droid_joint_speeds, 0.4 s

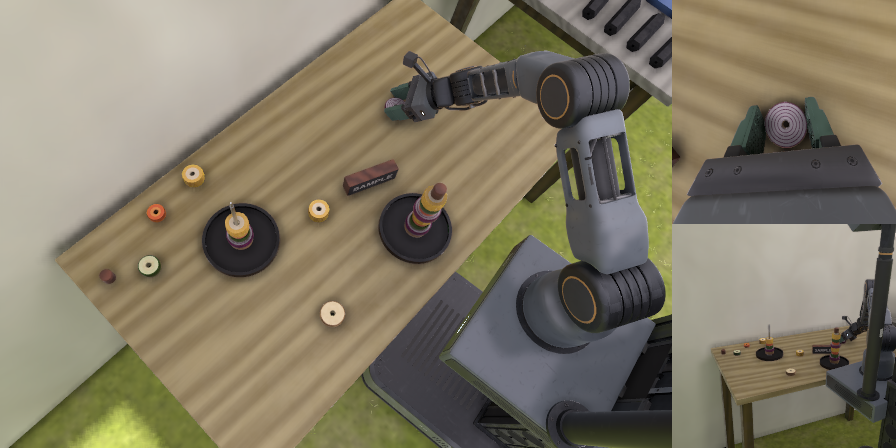R joints 35 55 92 86 37 49, 588 -229 24, 67 27 -69, 37 -93 -1, 50. Torso joints 504. Base. Camera 332 453 1000, 17 -33 -93, -78 -62 8

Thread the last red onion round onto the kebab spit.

[-0.06, -0.26, 0.15, -0.13, 0.00, 0.19, 0.51, 0.000, 0.000, 0.000, 0.000]
